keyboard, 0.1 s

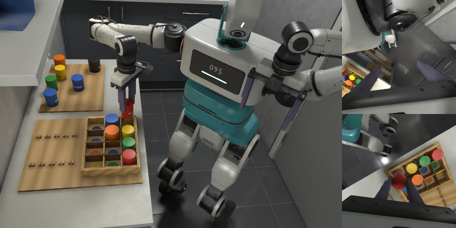R -98 760 846, 0 100 0, -49 0 -87, 46. L 336 578 642, 0 100 0, 80 0 -59, 128. Base. Camera 911, 6 68 73, 100 -9 0

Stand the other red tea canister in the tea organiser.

R> f1 x11
